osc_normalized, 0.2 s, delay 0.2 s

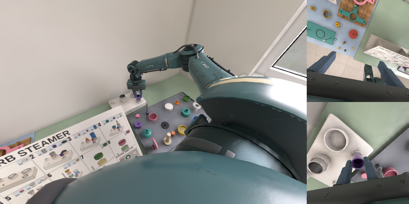R 545 -335 99, 0 0 -100, -71 -71 -1, 31. L 438 367 434, 0 0 -100, 0 -100 0, 110. Base. Head -43 46. Camera 89 -55 576, 51 -48 -72, -68 -73 0

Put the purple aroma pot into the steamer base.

[0.000, 0.000, 0.000, 0.000, 0.000, 0.000, 0.59, 0.000, 0.000, 0.000, 0.000, 0.000, 0.000, -1.00, 0.000, 0.000, 0.000, 0.000, 0.000]
